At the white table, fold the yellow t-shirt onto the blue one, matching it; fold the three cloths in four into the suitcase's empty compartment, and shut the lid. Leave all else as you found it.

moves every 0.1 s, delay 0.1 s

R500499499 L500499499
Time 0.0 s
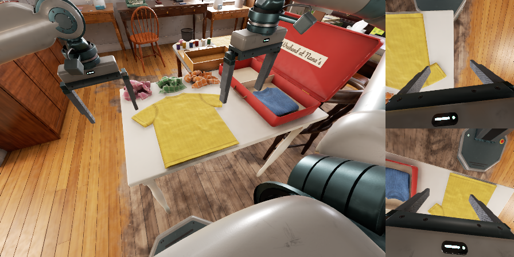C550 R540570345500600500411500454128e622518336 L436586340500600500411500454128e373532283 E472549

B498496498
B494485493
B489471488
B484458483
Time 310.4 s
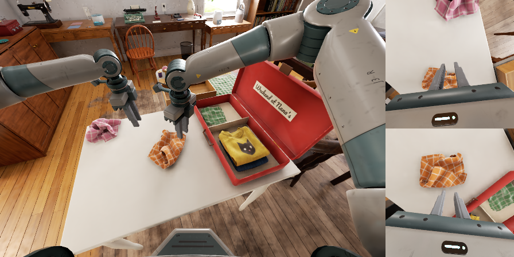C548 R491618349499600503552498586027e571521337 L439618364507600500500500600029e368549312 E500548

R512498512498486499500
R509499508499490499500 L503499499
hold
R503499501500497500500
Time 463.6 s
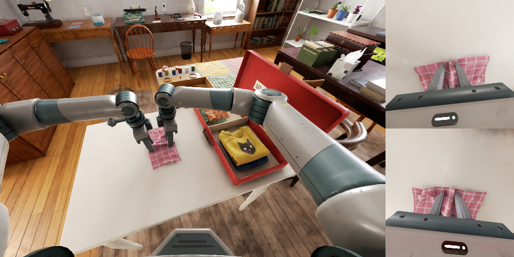C548 R473644356492600497535500406033e561574339 L452644349509600503465500594034e370566313 E500548

hold
R501501497500500500494 L501501497500500500494
R501501497 L501501497
R501501497500500500494 L501501497500500500494
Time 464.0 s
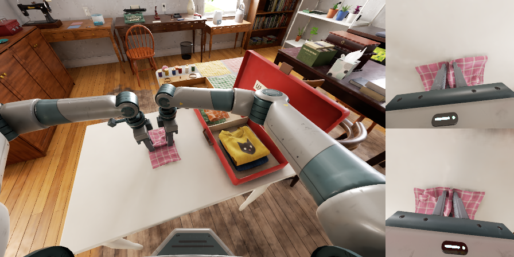C548 R473644356492600497535500406022e561574339 L452644348508600503465500594022e370566313 E500548

R502501497 L501501497
R502501497500501500494 L501501497500500500494
L501501496
R502501497500500500496 L501501497500500500497
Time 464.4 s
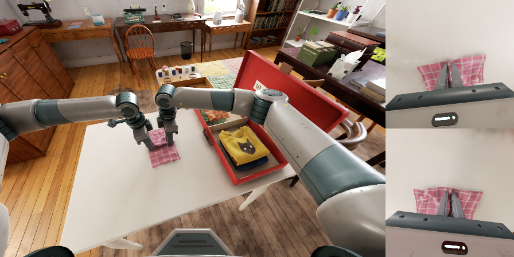C548 R473644355492600497535500406011e561574339 L452644348509600504465500594011e370566312 E500548

L501501496
R502501497500500500503 L501501497
hold
hold
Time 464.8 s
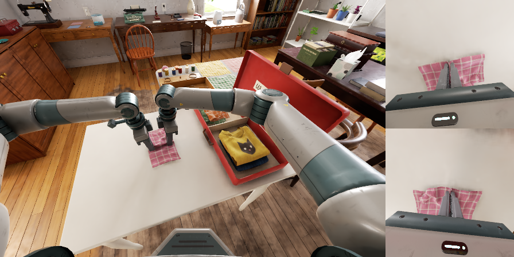C548 R473644355492600497535500406005e562574339 L453644348509600504465499594006e369566312 E500548

hold
R502501499500500500495 L501501498499500500495
hold
hold
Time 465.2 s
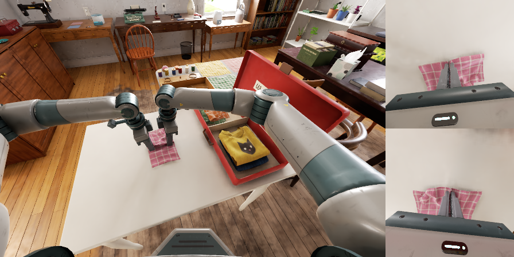C548 R473644355492600497535500406003e562574339 L453644347509600503465500594003e370566312 E500548

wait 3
R501497499 L500497498
R501493499 L500492498
R501485499 L500485498e501490502
R501477499 L501477499
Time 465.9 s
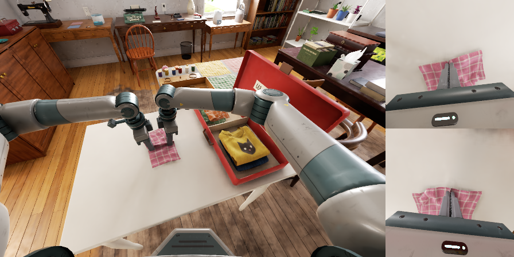C548 R473643354492600497535500406003e562573339 L453643347509600503465500594003e369565312 E500548

R502470499 L501470499
R502466499 L501466499
R502464499 L501463499
R502462500 L501462499500500500500
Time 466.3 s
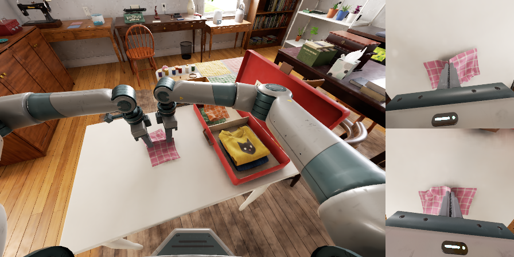C548 R473636354492600497535500406003e562569340 L453636347509600503465500594003e369561312 E500548

R503461501501500499500 L502460500501500499500
R504460502501500498500 L503460502501500498500
R505460504501500497500 L504460504501501497500
R507461505 L505462505501501497500
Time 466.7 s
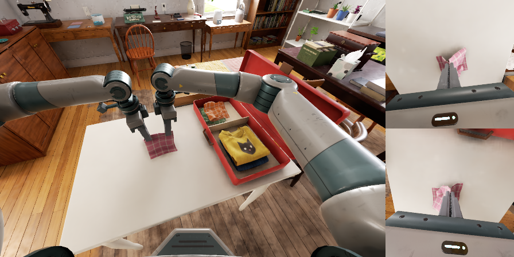C548 R474624355493600497535500406003e562562341 L453624347510599504465500594003e368555312 E500548

R508465506501501497500 L507465507501501497500
R510469507 L509468507502500497500e502485502
R513473509502501497500 L512472509502500497500e504486504
R516475511502501497500 L514475510502500496500
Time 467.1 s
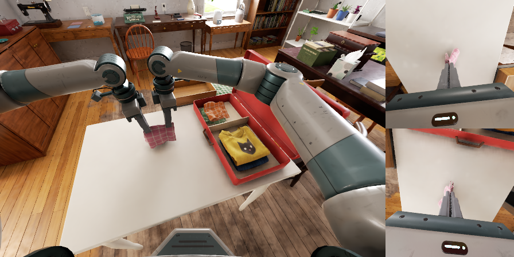C548 R476612357495600498534500406003e562554341 L455613350513599505466500594003e369550313 E500548

R521478513503501496500 L519478513503501496500
R524480515503501496500 L523479515503501496500
R529482517503501496500 L527481518503501496500
R532484519503500496500 L530483519503501496500
